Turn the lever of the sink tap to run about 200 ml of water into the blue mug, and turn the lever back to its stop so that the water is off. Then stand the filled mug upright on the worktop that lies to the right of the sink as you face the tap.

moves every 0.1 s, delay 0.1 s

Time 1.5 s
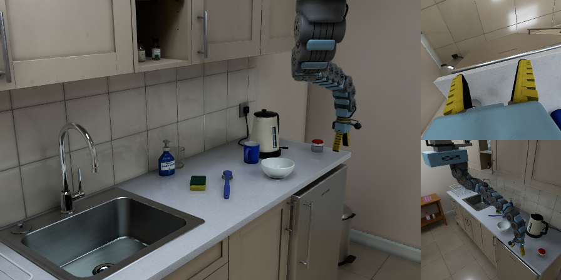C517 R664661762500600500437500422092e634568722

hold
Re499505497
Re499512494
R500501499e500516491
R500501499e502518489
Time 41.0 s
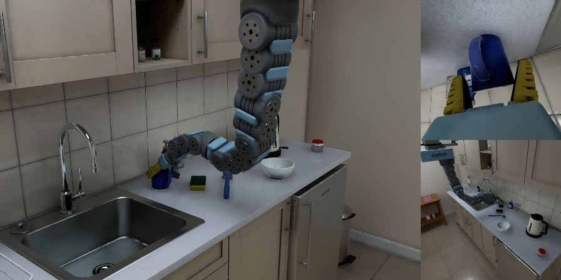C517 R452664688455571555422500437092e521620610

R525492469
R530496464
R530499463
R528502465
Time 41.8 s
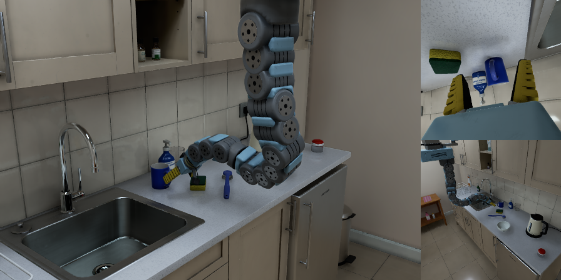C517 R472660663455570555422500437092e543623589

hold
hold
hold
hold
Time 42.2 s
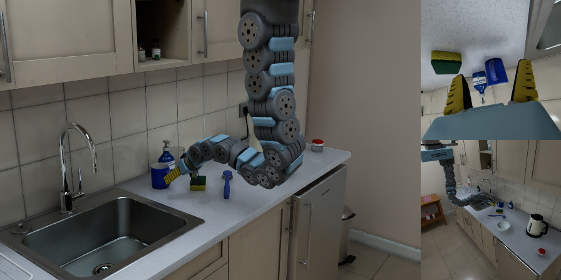C517 R472661663455571555422500437092e543623589

R501501500
hold
R501501500
hold
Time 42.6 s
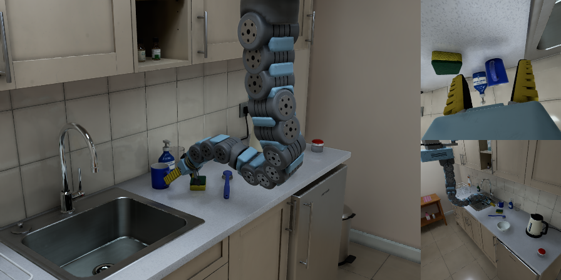C517 R472661663455571555422500437092e543623589

hold
hold
hold
hold
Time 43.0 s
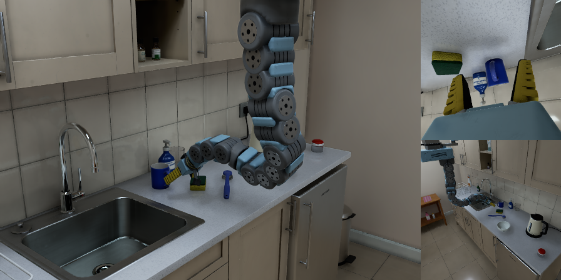C517 R473661663455571555422500437092e543623589

hold
hold
hold
hold
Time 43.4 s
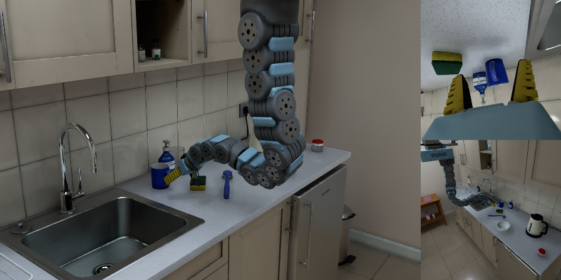C517 R473661663455571555422500437092e543623589

hold
hold
hold
hold
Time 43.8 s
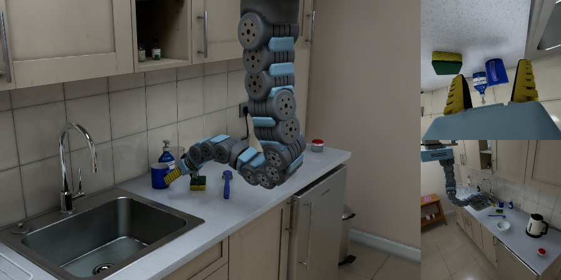C517 R473661663455571555422500437092e543623589

hold
hold
hold
hold
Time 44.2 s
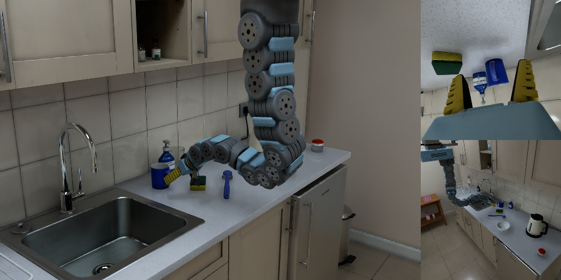C517 R473661663455571555422500437092e543623589

done
